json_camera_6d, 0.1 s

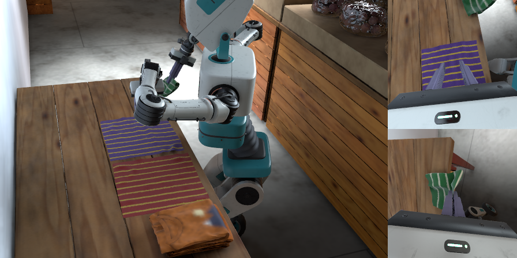R -123 -245 2293, -47 81 35, 83 26 50, 3. L -214 -95 1880, -21 47 86, 95 -12 30, 46. Base. Camera 1864, 6 -84 -53
{"right": {"position": [-0.123, -0.245, 2.293], "rotation": [-0.308, -0.525, 0.794, 0.828, 0.263, 0.496], "gripper": 0.003}, "left": {"position": [-0.214, -0.095, 1.880], "rotation": [-0.243, -0.873, 0.422, 0.947, -0.119, 0.298], "gripper": 0.046}, "base": [0.000, 0.000, 0.000]}

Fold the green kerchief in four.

{"right": {"position": [-0.112, -0.249, 2.295], "rotation": [-0.309, -0.524, 0.794, 0.868, 0.186, 0.460], "gripper": 0.003}, "left": {"position": [-0.213, -0.095, 1.880], "rotation": [-0.243, -0.873, 0.422, 0.947, -0.120, 0.297], "gripper": 0.046}, "base": [0.000, 0.000, 0.000]}
